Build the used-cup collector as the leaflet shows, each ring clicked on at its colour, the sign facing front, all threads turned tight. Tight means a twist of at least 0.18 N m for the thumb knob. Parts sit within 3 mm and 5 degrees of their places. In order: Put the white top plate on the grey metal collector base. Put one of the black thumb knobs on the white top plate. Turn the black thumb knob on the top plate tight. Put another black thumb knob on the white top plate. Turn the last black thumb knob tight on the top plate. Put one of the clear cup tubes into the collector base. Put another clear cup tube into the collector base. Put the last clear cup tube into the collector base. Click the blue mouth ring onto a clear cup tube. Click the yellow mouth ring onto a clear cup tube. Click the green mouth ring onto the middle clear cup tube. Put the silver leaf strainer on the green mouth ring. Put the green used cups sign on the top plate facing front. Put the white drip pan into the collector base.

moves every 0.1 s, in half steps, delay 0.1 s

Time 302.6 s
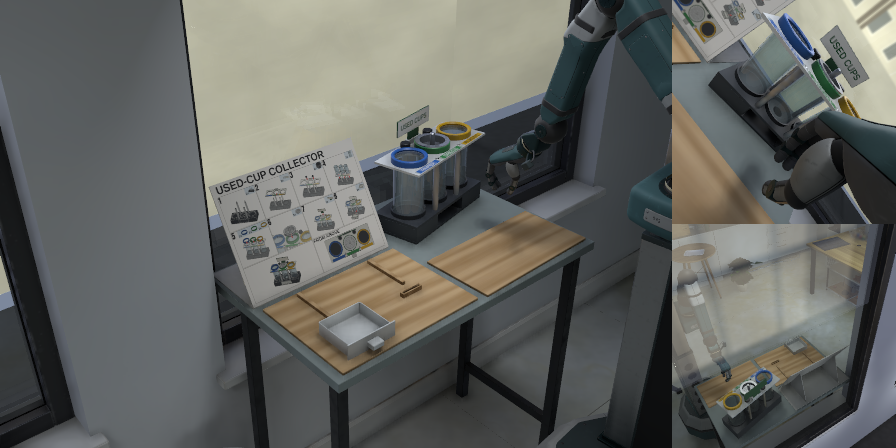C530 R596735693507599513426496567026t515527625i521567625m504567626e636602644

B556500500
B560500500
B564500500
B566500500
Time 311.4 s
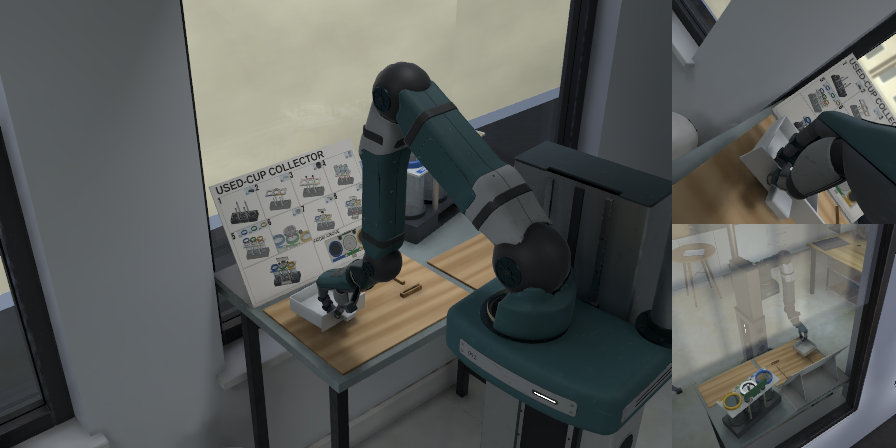C530 R493751591499598520426486566001t516538624i521555625m508554626e525616555

B448500499
B443500500
B439500500
B436500500
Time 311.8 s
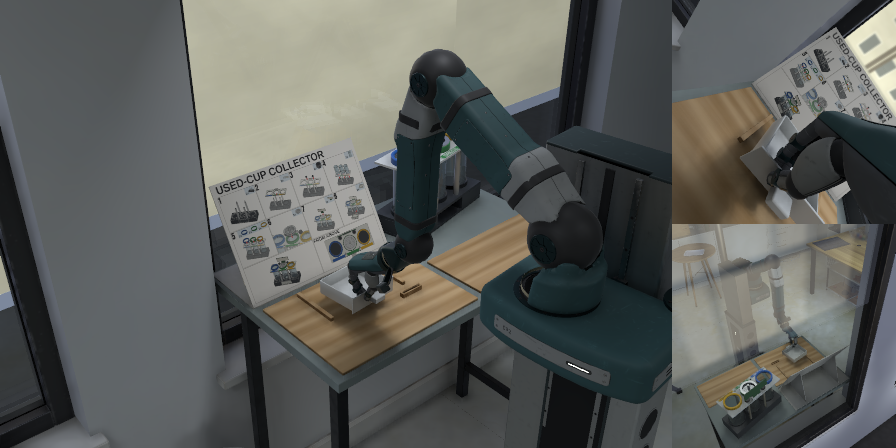C530 R511751608499598520426486566001t516538624i521555625m508554626e543616572

B434500500
R500498500500500500500 B431500500
B429500499
B428500499
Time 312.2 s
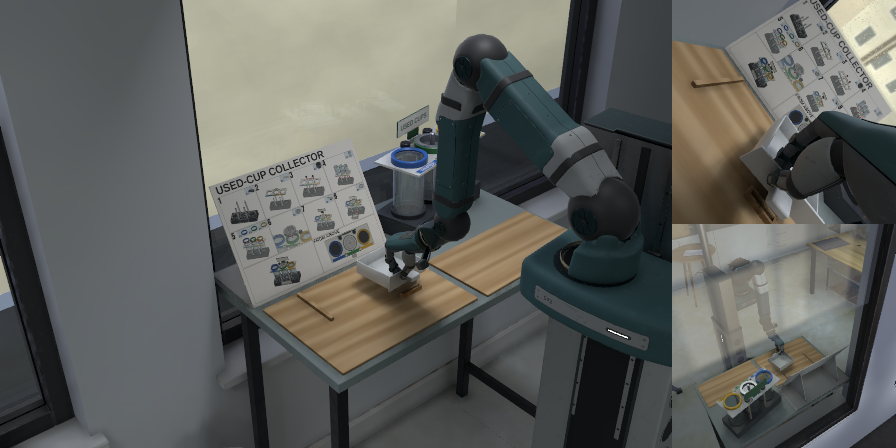C530 R530751626499598520426486566001t516538624i521555625m508554626e559616588

B428500499
R500500500 B429500500
B429500500
B431500500
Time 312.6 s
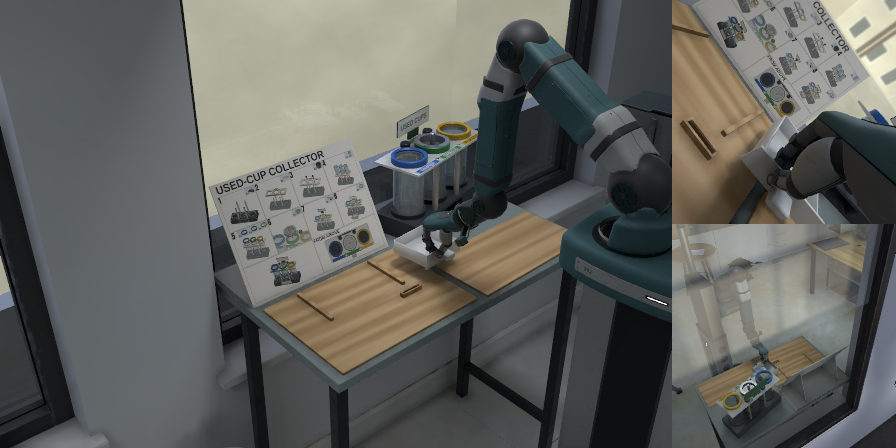C530 R556751650499598520426486566001t516538624i521555625m508554626e588616615

B433500499
B436500499
B440500500
B444500500
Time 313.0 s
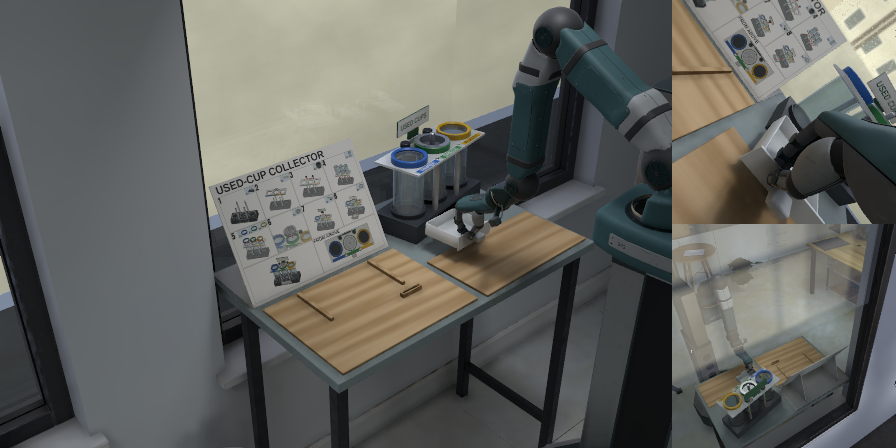C530 R577751670499598520426486566001t516538624i521555625m508554626e609616634

Rt504536481m497486492 B449500500
B454500500
B459500500
B465500500
